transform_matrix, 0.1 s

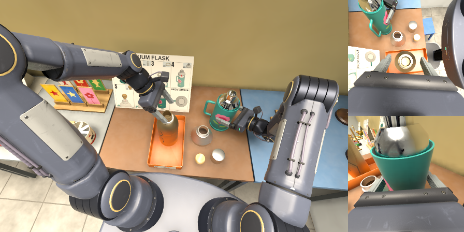R 539 -125 105, 45 85 -27, 88 -47 0, 103. L 382 121 267, -1 -52 -85, -100 3 0, 80. Base. Head 13 58. Camera 40 15 798, 52 12 -85, 22 -97 0
right matrix: 0.128 0.884 0.450 0.539 0.239 -0.467 0.851 -0.125 0.963 -0.002 -0.271 0.105; gripper: 0.103
left matrix: -0.031 -0.999 -0.015 0.382 -0.851 0.034 -0.524 0.121 0.524 -0.004 -0.852 0.267; gripper: 0.080
base: 0.000 0.000 0.000
head: 0.226 1.012

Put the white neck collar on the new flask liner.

right matrix: 0.129 0.884 0.449 0.539 0.241 -0.467 0.851 -0.125 0.962 -0.001 -0.273 0.105; gripper: 0.093
left matrix: -0.030 -0.999 -0.016 0.382 -0.856 0.034 -0.517 0.122 0.517 -0.001 -0.856 0.266
head: 0.223 1.009
